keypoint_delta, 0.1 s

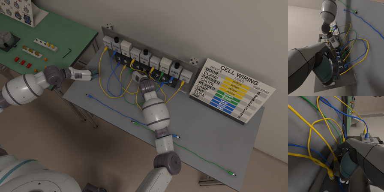R -4 1199 732, 39 61 69, -89 6 46, 0, tips 23 43 133, 35 69 134, 9 56 78. L -330 1067 676, 26 61 75, -96 7 27, 6, tips 24 -39 133, 27 -77 135, 9 -54 92. Base. Camera 1279, 0 91 42, 100 0 0

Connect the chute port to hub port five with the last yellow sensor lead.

R500504508504500498505500498t503517492i495488493m500500501 L500502503496501501505501498t500500500i500500501m500500500 B500500500
